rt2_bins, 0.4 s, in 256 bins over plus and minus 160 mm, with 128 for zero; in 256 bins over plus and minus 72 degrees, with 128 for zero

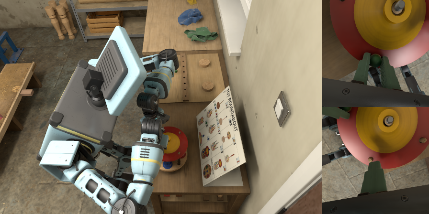R 391 -103 203, 0 10 -99, 100 -9 -1, 0. L 372 14 171, 14 -10 -98, -59 -81 -1, 21. Base. Camera 550 -625 1190, -14 61 -78, 99 14 -6

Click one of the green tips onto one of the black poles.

0 128 128 128 128 128 128 255 125 125 128 128 128 134 255 128 128 128
